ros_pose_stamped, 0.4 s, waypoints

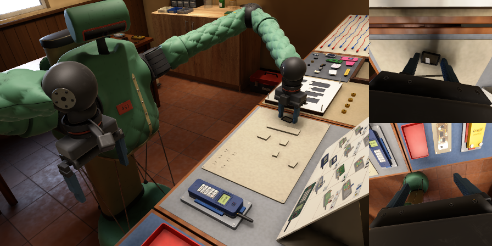R 529 -437 260, 0 0 -100, 0 -100 0, 110. L 686 322 13, 0 0 -100, 96 -28 0, 54. Camera 954 -671 659, -53 65 -54, 81 57 -11
right_pose: {position: {x: 0.5287, y: -0.4375, z: 0.2600}, orientation: {x: -1.000, y: -0.001, z: 0.001, w: 0.001}}
right_gripper: {position: 0.1100}
left_pose: {position: {x: 0.6857, y: 0.3224, z: 0.0128}, orientation: {x: -0.800, y: -0.600, z: 0.000, w: 0.000}}
left_gripper: {position: 0.0541}

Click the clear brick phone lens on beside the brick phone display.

right_pose: {position: {x: 0.5291, y: -0.4374, z: 0.2598}, orientation: {x: -1.000, y: -0.001, z: 0.001, w: 0.001}}
left_pose: {position: {x: 0.6861, y: 0.3229, z: 0.0132}, orientation: {x: -0.800, y: -0.600, z: 0.000, w: 0.000}}
left_gripper: {position: 0.0401}
